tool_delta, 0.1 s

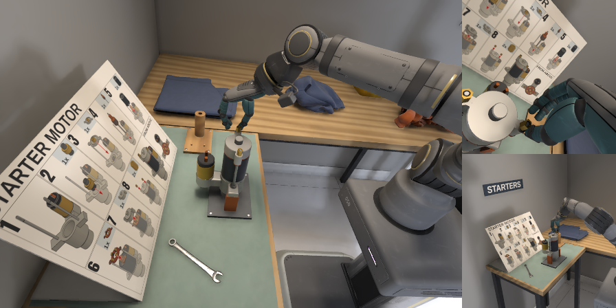R 45 321 446, 1 100 0, -96 1 28, 14, tips 9 26 104, 20 52 105, 5 52 105. Base. Camera 516, 8 68 73, 99 -12 0

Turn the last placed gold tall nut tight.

R525488499500500500499t503501500i500499499m500500500 B500500500
